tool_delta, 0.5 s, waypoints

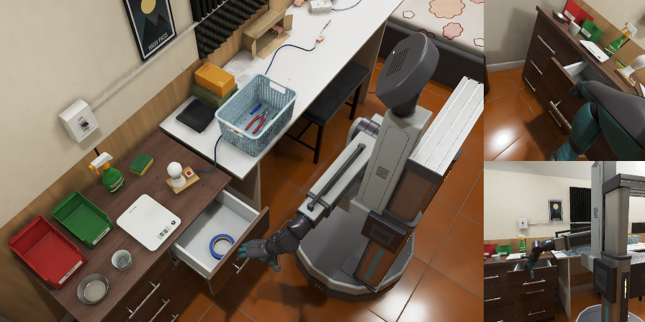R -21 1604 629, 0 100 -9, -95 3 30, 93, tips 15 -26 115, 21 118 110, 4 120 113, -12 121 109, -29 115 88. Camera 2332, -4 82 57, 100 5 0

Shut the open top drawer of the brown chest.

R497501556496491520500t500499500i500499501m500500500r500500500l500500500
